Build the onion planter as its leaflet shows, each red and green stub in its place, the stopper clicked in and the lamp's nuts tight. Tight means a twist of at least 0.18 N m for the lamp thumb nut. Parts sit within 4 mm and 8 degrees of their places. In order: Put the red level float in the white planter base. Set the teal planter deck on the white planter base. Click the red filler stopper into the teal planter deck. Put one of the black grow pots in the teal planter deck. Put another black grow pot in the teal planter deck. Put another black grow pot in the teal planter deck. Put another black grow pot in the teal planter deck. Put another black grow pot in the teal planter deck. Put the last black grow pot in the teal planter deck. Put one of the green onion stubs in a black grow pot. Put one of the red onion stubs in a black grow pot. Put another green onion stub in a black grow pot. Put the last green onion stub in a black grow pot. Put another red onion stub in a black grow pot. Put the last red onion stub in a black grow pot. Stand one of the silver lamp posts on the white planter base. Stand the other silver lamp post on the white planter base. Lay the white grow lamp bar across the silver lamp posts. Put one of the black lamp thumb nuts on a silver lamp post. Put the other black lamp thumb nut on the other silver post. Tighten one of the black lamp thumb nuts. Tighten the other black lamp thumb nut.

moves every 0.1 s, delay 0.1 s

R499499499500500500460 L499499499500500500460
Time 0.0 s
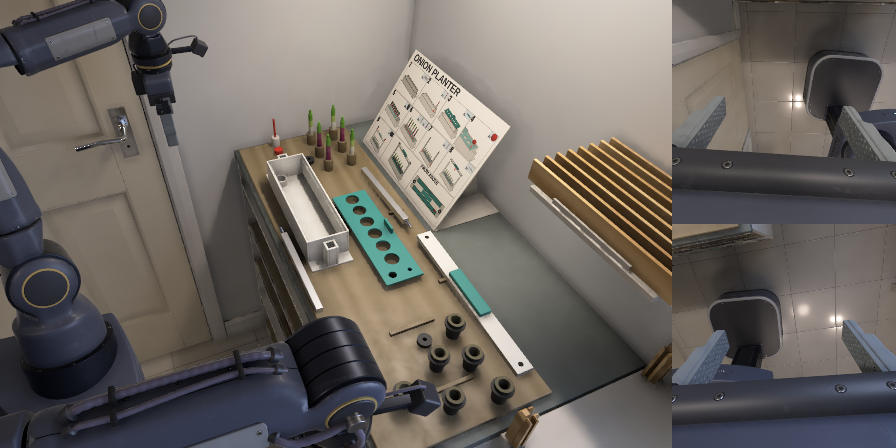C543 R498647306500600500532500405110e426584277 L414637470500600500532500405110e356583417

R498493500500500500460 L499495498500500500460
R496484501500500500460 L500487496500500500460
R488479507501498499500 L504486488500501499460
R477481514501496498460 L510491477500502499460
R465486521501495498460 L515497466501503499460
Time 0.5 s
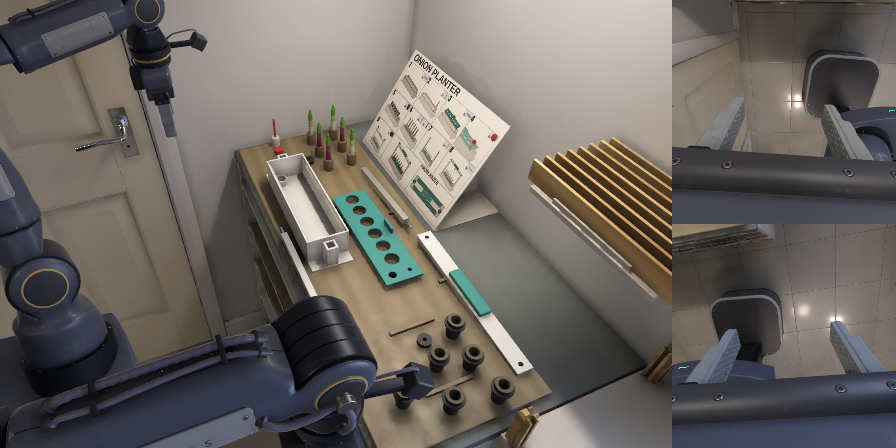C543 R495641308501600501534500406080e424584277 L416633466501600500531500405067e355583417

R458490526501494497460 L519500459501503499462
R456494528501493497464 L521502454500503498500
R458496526501493498500 L522503453500504498500
R466500521501495499500 L522503452500504498500
R478507514501497499500 L522502453500504498500
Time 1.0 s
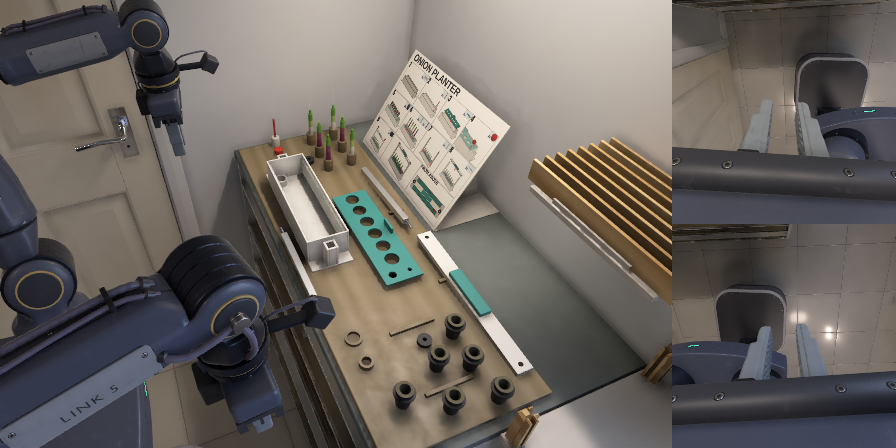C543 R475637322506600502544500410022e412583271 L426633444503600501525501403022e352583416

R488511507 L523502452500504498500
R495510502 L523502452500504498500
R499506500 L520504457500503498500
L517506462500503498500
R499500500 L512510473
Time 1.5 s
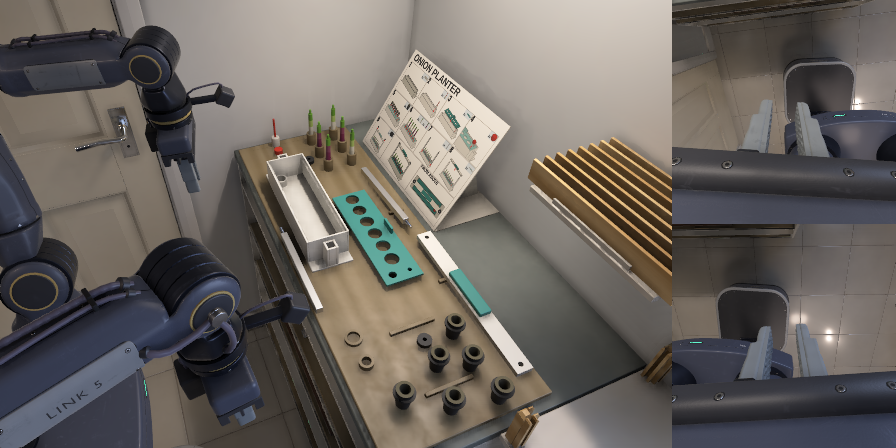C543 R471641325506600503546500411022e409584270 L437635420506600502519501402022e355583419

L507513485
L502513494
L500509498
L499505499
L499502500
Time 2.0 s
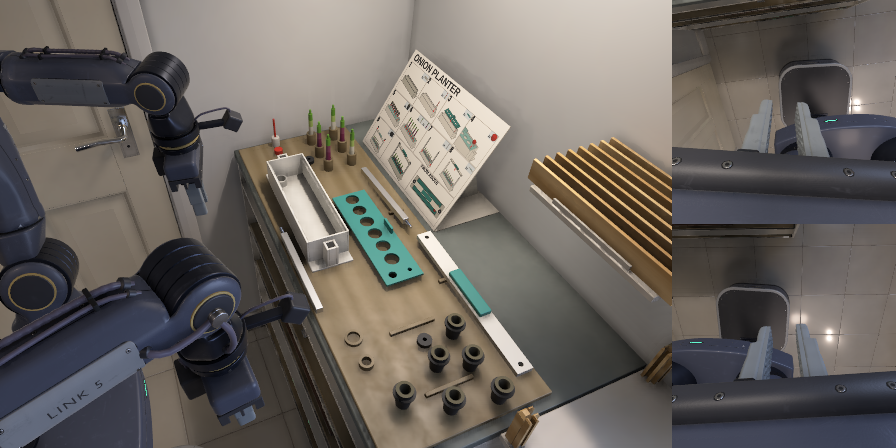C543 R471641325506600503546500411022e409584270 L440641414507600502518500402022e358583420

hold
hold
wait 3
R498499499 L498499499
hold
L498499499500501500500
